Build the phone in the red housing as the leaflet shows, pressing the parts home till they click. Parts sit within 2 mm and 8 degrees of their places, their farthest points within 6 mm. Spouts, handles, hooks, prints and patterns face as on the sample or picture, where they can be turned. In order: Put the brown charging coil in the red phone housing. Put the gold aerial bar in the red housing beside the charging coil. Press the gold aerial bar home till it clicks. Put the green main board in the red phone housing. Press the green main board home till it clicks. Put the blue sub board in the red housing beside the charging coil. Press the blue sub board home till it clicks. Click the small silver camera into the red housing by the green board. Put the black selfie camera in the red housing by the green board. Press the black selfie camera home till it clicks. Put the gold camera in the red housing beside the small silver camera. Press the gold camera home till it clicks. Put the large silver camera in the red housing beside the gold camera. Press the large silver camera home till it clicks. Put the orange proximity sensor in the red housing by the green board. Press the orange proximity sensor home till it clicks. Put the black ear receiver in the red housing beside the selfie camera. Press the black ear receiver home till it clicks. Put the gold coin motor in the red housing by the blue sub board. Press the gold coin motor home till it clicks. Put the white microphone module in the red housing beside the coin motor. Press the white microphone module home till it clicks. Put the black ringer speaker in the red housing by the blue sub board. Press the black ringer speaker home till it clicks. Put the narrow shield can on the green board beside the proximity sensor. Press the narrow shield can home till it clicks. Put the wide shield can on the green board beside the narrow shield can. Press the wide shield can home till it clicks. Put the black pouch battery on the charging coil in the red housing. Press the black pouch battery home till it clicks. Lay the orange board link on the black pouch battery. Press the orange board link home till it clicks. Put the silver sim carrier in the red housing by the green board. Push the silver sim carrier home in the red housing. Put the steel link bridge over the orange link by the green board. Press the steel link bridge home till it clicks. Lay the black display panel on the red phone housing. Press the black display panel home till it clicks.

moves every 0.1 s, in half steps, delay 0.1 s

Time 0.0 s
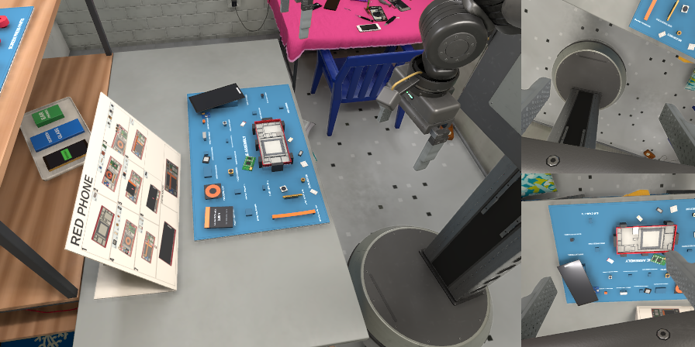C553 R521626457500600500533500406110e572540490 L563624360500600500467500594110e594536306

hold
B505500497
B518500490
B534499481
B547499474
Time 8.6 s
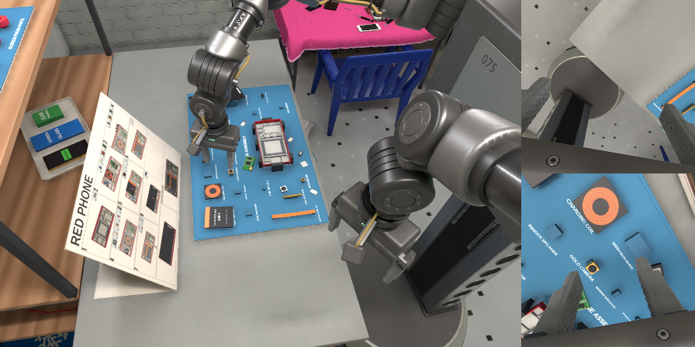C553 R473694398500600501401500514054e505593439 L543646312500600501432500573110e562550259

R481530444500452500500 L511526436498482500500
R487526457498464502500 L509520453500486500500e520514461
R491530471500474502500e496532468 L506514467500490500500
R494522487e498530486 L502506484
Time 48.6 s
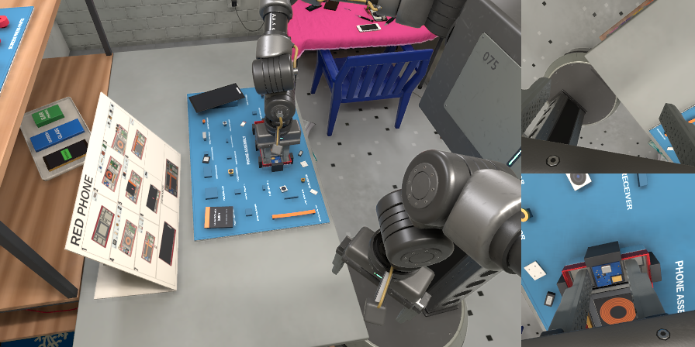C553 R512702411500600500401500484031e511602464 L545651301500600500424500565110e566553250

hold
R500498500
R500490500
R500484500
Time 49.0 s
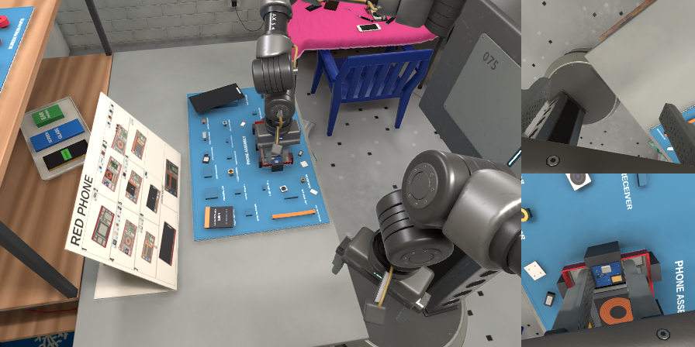C553 R512701411500600500401500484031e511601464 L545651301500600500424500565110e566553250

R500486500
hold
hold
R500500500500500500469
hold
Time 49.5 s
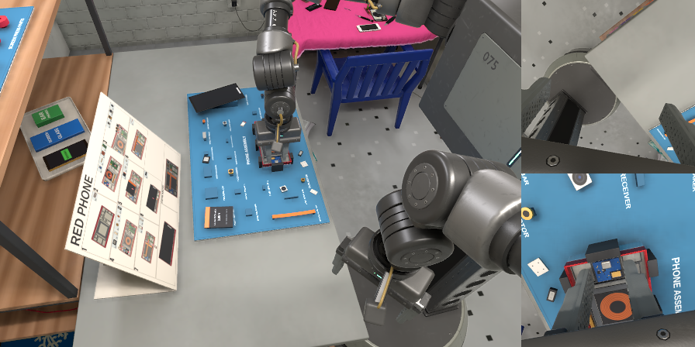C553 R512699411500600500401500484031e511600464 L545651301500600500424500565110e566553250

hold
hold
hold
hold
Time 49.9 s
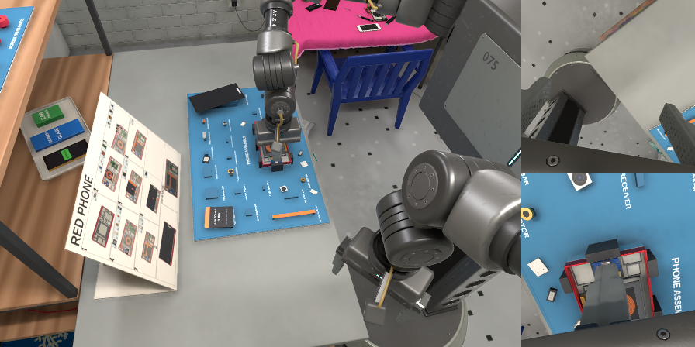C553 R512699411500600500401500484000e511600464 L545651301500600500424500565110e566553250

hold
R500504500
R500508500
R500510500
R500512500
R500514500
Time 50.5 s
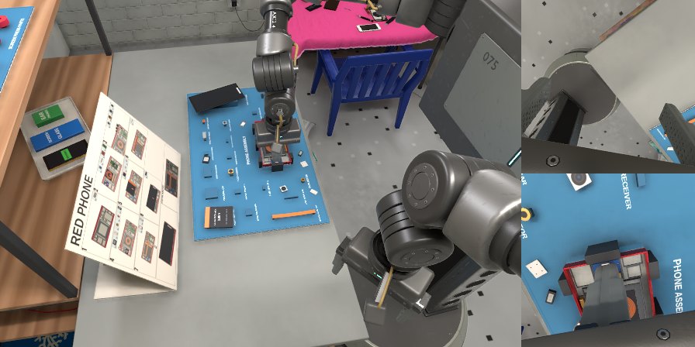C553 R512700411500600500401500484000e511601464 L545651301500600500424500565110e566553250

R500516500
R500520500
R500524500
hold
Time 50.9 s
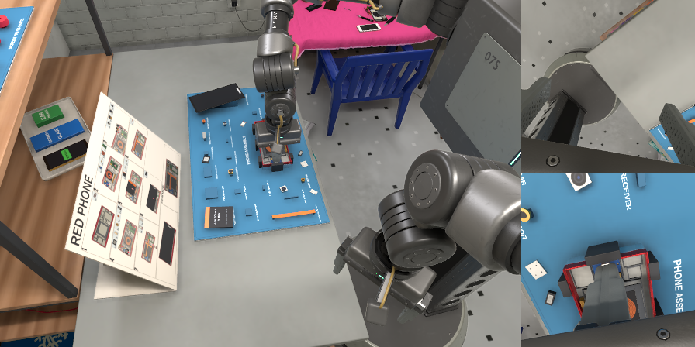C553 R512701411499600500401499484000e511602464 L545650301500600500424500565110e565553250

hold
R500524502
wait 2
R500504502
R498486502502502498500
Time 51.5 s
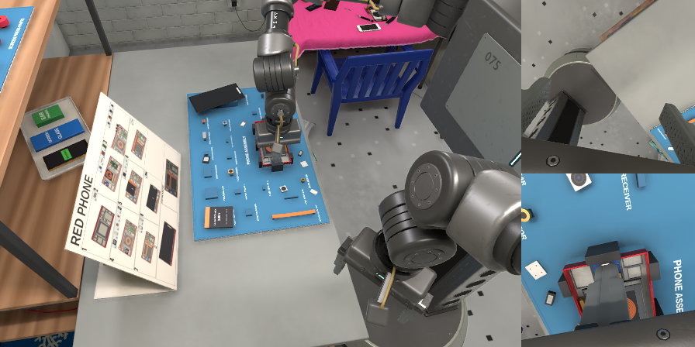C553 R512701411499600500401499484000e511602464 L546650301500600500424500565110e565553250

R489478511500512498500e501478510
R478476521500526500520
R466482538500544500500
R453486550500558500500
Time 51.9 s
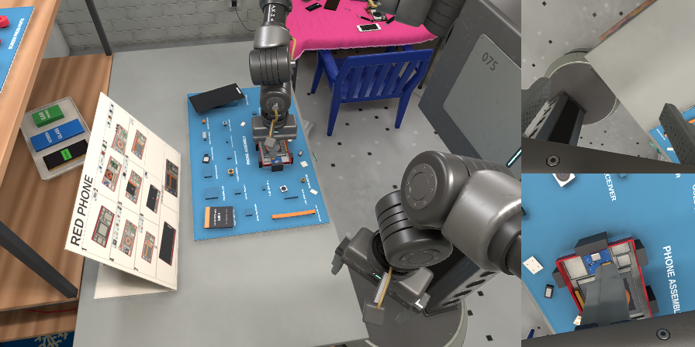C553 R508697415500600500400500500000e513598468 L545650301500600500424500565110e566553250

R439492563500572500500
R430494572500582500500
R424496577500590500500
R424498577500592500500
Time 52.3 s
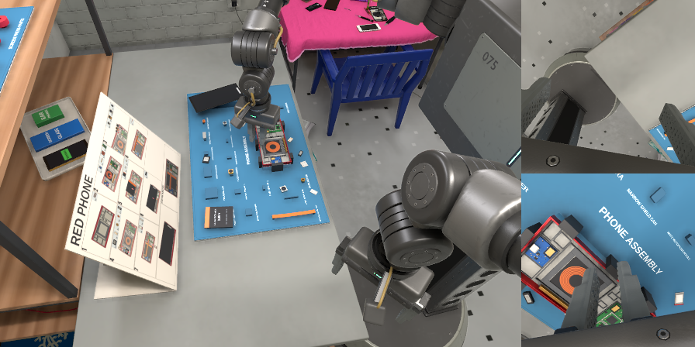C553 R495695428500600499414501550020e517598477 L545650301500600500424500565110e566553250

R424502577502592500500e512502521 Le502500500
R426506575502588502500e506504513
R431510568502580502500
R443516561500570502500
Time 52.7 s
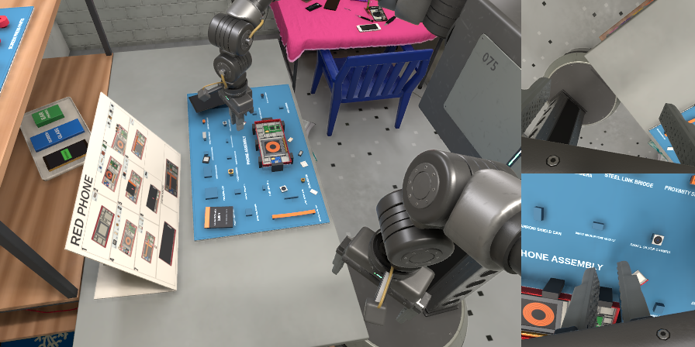C553 R481697443500600500457500590020e519599480 L545650301500600500424500565110e566553250

R455522545500554500500
R468524534500538500500
R482518516500520500500
hold
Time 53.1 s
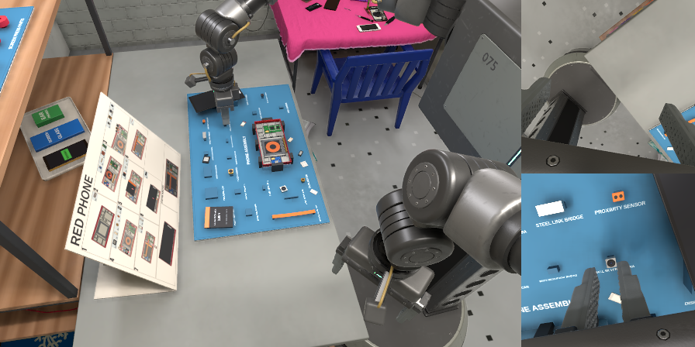C553 R474701450501600499484501599020e519603479 L545650301500600500424500565110e566553250

hold
hold
hold
R500506500
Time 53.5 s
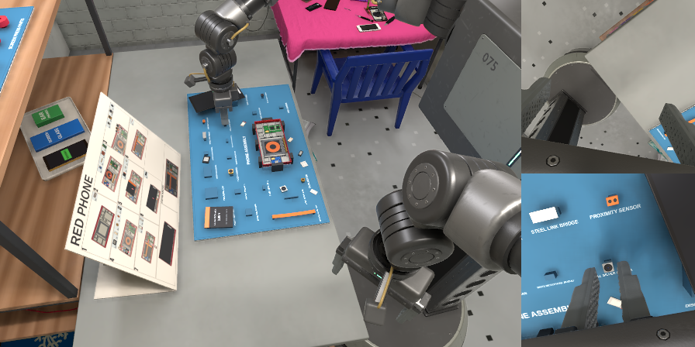C553 R474701450500600500484500599020e519603479 L545650301500600500424500565110e566553250

R500512500
R500516500
R500516500500502502500
hold
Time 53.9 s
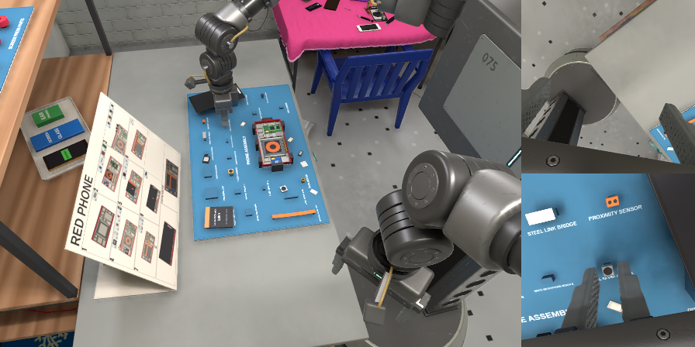C553 R474703450500600500485500599020e519605479 L545651301500600500424500565110e566553250

hold
hold
R502500500500498500486
hold
R500500500
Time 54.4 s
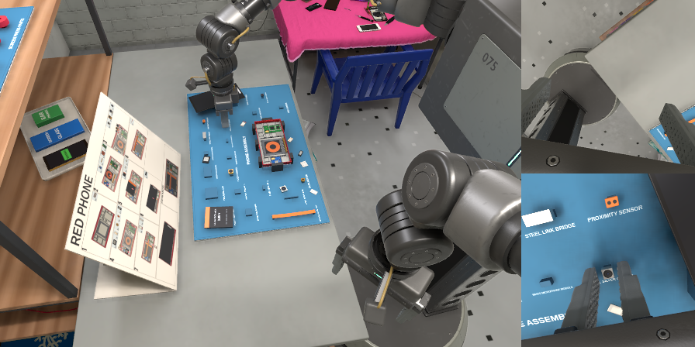C553 R474704450499600500484500599020e519605479 L545651301500600500424500565110e566553250

hold
hold
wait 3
R500490500
R504478498
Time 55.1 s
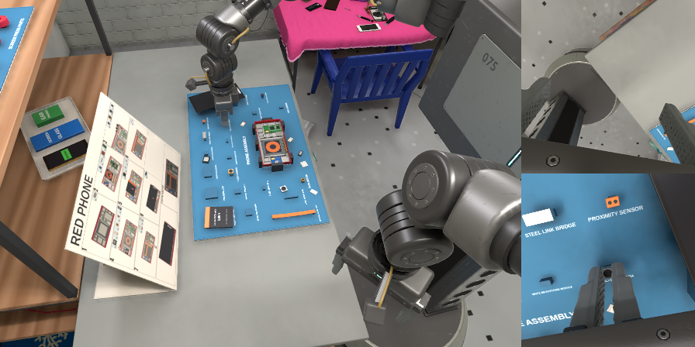C553 R474704450500600500484500599010e519605479 L545651301500600500424500565110e566553250

R519466490
R540462479
R565470468
R582482458
